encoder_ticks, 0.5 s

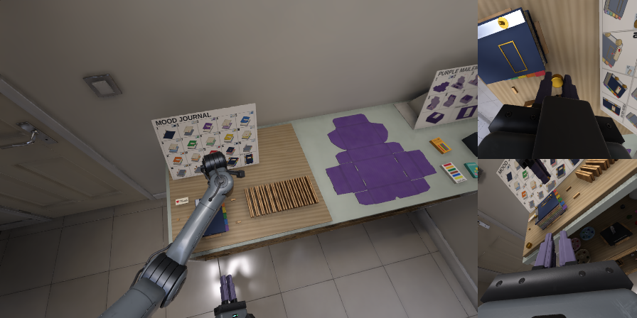R joints -24 7 -78 76 69 15 -135, 173 45 870, 94 20 -26, 5 -87 -48, 13. L joints 22 -8 -28 70 48 -95 56, 515 80 901, 0 0 -100, 97 -24 0, 22. Torso joints 574. Base. Head 0 62. Camera 224 0 1688, 47 0 -88, 0 -100 0
1776,2123,1165,2916,2838,2214,508,13,2298,1962,1732,2849,2596,969,2688,22,574,0,0,2048,2047,2754

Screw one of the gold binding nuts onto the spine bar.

1775,2122,1166,2914,2838,2215,509,13,2255,2058,1663,2950,2836,891,3115,16,575,0,0,2048,2047,2754
